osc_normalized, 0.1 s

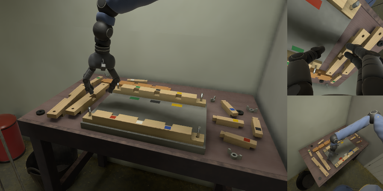R 604 -169 118, 5 14 -99, -44 89 10, 61, tips 0 -43 176, 15 41 178, -15 41 178. Base. Camera -142 -558 499, 87 22 -45, 26 -97 3

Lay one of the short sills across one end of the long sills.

[0.051, 0.081, -0.004, 0.020, 0.039, -0.099, 0.19, 0.000, 0.000, 0.000, 0.000, 0.000, 0.000, 0.000, 0.000, 0.000, 0.000, 0.000, 0.000]
